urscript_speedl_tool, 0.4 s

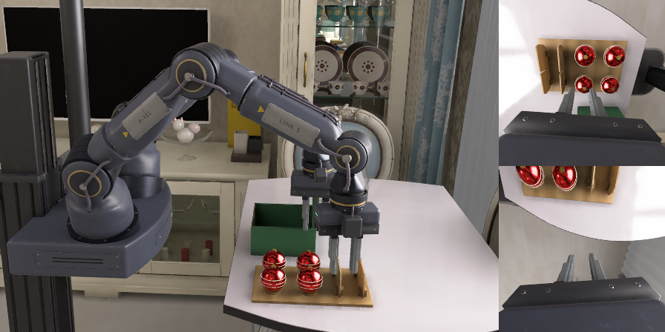R 183 510 1044, 0 100 0, 99 0 11, 27. L 151 519 1268, -1 100 0, -99 -1 13, 27. Base. Camera 1413, 0 29 96, 100 -1 0

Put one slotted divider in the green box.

speedl(in_tool([-0.033, 0.090, 0.029, 0.00, -0.01, 0.35]), a=5) # right
rq_move(192) # right
speedl(in_tool([-0.056, -0.125, 0.091, 0.01, -0.01, -0.14]), a=5) # left
rq_move(192) # left
set_base([0.000, 0.000, 0.000])
